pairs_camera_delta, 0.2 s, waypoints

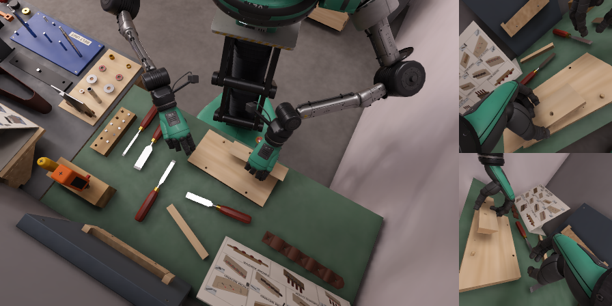R -132 -22 856, 10 59 80, 39 71 -58, 15, tips 15 32 124, 24 62 125, 7 62 126, -10 40 66, -21 39 59. L 79 36 881, -5 29 96, 53 -80 27, 32, tips 16 -1 125, 21 -56 122, 5 -40 109, -13 -56 118, -28 -80 109. Base. Camera 1732, 4 -33 -94

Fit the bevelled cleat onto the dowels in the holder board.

R: position x=+36 y=+4 z=+18 rotation rx=-0.7 ry=-1.6 rz=-6.1 thumb thumb_x=+0 thumb_y=+0 thumb_z=+1 index index_x=+0 index_y=+1 index_z=+0 middle middle_x=+0 middle_y=+0 middle_z=+0 ring ring_x=-1 ring_y=+0 ring_z=+0 little little_x=+0 little_y=+0 little_z=+0 | L: position x=-38 y=-25 z=+10 rotation rx=+0.0 ry=+1.4 rz=+2.2 grip=-15 thumb thumb_x=-1 thumb_y=-10 thumb_z=+0 index index_x=+0 index_y=+5 index_z=-2 middle middle_x=+0 middle_y=-3 middle_z=+3 ring ring_x=+1 ring_y=+4 ring_z=-2 little little_x=+0 little_y=+0 little_z=+0
